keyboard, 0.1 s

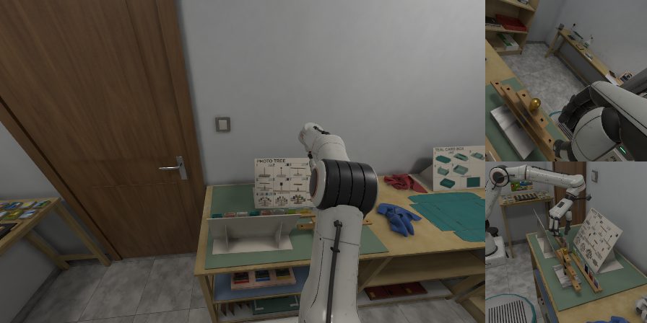R 363 528 527, 1 100 0, 40 0 -92, 34, tips 21 39 176, 34 94 178, 9 94 178, -14 57 93, -30 56 84. Base. Camera 775, 0 53 85, 100 0 0

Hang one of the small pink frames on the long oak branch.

> a17 r1 w3 q7 x6 middle 0 -1 0
